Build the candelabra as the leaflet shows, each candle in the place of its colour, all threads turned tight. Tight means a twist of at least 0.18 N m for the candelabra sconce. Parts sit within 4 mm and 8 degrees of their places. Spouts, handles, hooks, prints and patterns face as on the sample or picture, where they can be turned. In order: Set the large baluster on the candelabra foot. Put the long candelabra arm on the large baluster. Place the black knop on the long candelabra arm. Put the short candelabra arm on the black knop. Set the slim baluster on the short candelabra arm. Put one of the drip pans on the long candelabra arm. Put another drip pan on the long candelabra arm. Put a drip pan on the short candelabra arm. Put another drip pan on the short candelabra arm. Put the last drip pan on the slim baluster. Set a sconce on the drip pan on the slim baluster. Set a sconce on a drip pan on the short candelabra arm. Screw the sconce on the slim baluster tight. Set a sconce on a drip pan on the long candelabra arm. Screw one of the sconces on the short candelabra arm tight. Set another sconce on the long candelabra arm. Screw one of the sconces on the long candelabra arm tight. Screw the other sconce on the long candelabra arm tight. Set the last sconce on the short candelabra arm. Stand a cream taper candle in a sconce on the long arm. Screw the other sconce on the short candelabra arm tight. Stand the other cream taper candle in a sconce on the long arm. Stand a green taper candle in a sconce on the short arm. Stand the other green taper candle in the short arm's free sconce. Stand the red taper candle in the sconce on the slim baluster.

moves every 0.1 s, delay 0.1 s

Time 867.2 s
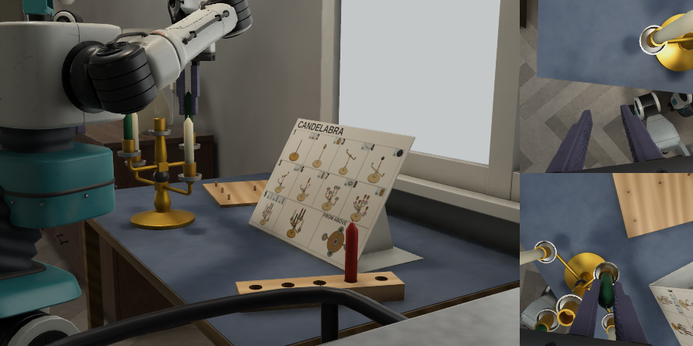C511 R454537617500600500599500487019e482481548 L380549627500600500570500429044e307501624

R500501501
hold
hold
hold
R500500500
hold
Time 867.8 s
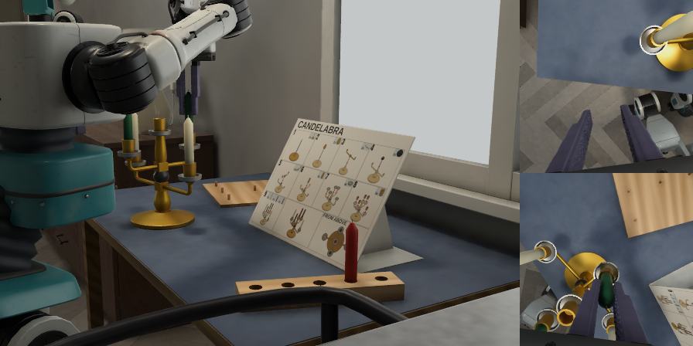C511 R454537617500600500599500487019e482481548 L380549627500600500570500429044e307501624

hold
hold
hold
R500500500500500500517
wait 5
R500496500
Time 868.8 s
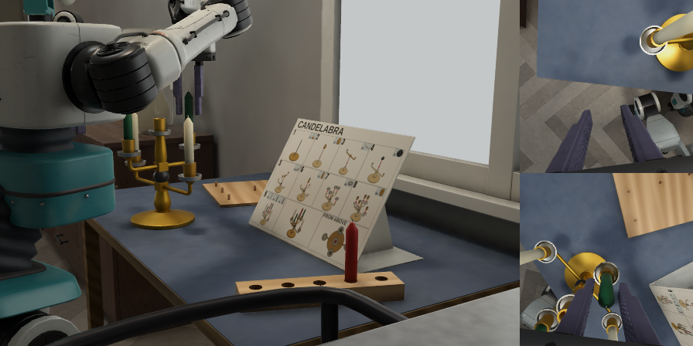C511 R454537617500600500599500487036e482481548 L380549627500600500570500429044e307501624

R500490500
R499480500
R499468500
R502464497
R505467492
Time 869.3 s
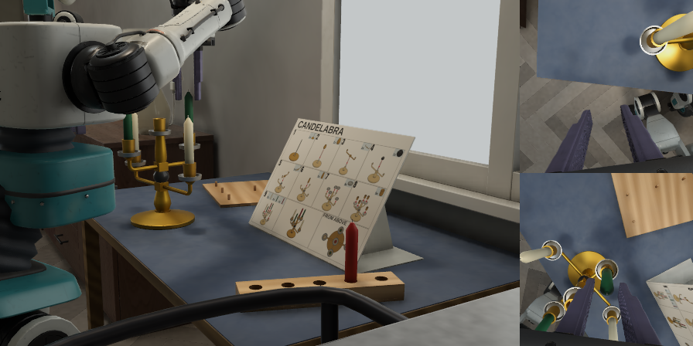C511 R454524616500600500599500487036e478475547 L380549627500600500570500429044e307501624

R510473483
R518479471501502499500
R524486462502504499500e535485463
R526493457501504500500e536486456
R527499456501504500500e536492455
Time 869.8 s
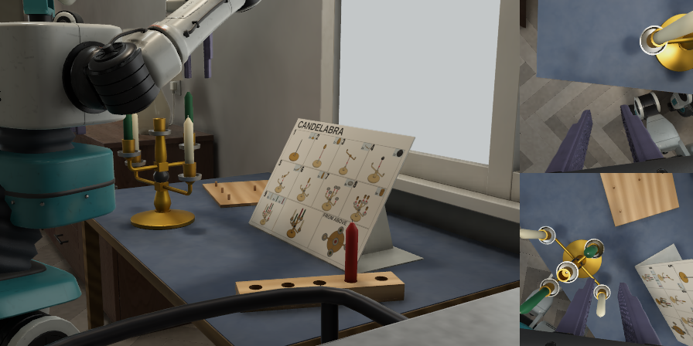C511 R464514600501600502598500482036e491468532 L380549627500600500570500429044e307501624

R528502455501505500500e535500455
R528505455501505500500e532505455
R528507455501505500500e528508454
R527509455501505500500e524510453
R527510456501506500500
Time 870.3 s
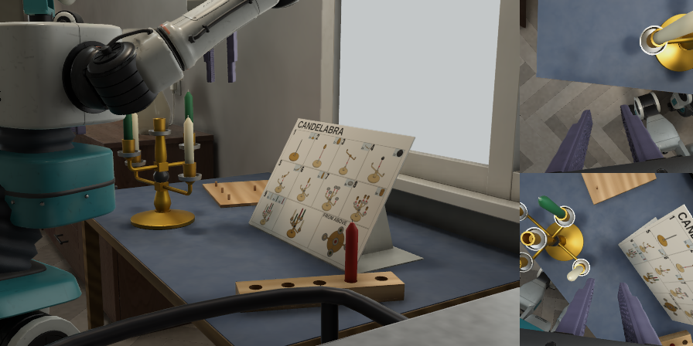C511 R480517575501600506596500473036e509470505 L380549627500600500570500429044e307501624

R528511457501506500500
R528512457501506499500
R527513456501506499500
R527514456501506499500
R527514457501506499500
